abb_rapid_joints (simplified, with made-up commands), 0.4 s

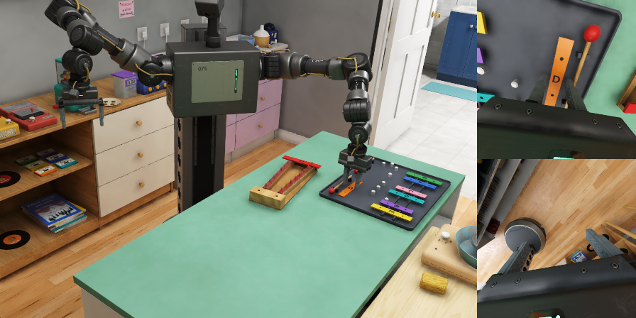R joints -1 128 1 117 -70 33 124, 350 -528 1027, 0 0 -100, 0 -100 0, 110. L joints 105 39 -127 81 -65 16 -105, 581 399 810, -1 0 -100, -84 -55 0, 36. Torso joints 630. Base. Camera 1994 -528 1688, -85 29 -44, 30 95 5
T_ROB_R: MoveAbsJ [-1.3,128.4,1.1,117.1,-69.7,33.3,124.1], v10, fine, tool0;
T_ROB_R: g_MoveTo 110.0;
T_ROB_L: MoveAbsJ [105.3,39.1,-126.9,80.9,-65.2,16.0,-105.4], v10, fine, tool0;
T_ROB_L: g_MoveTo 36.1;
Set_torso [630.0];
Set_base [0.0,0.0,0.0];

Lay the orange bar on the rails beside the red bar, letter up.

T_ROB_L: MoveAbsJ [103.9,39.0,-126.9,80.4,-64.1,15.3,-105.4], v30, fine, tool0;
